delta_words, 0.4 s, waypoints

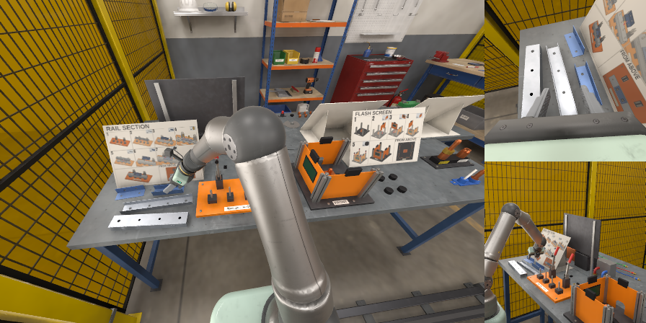R -300 539 460, -70 71 -1, 1 2 100, 55. Base. Camera 658, 0 67 74, 100 0 0

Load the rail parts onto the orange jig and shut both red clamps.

R left 71 down 89 near 17 tipaway 1 ccw 10
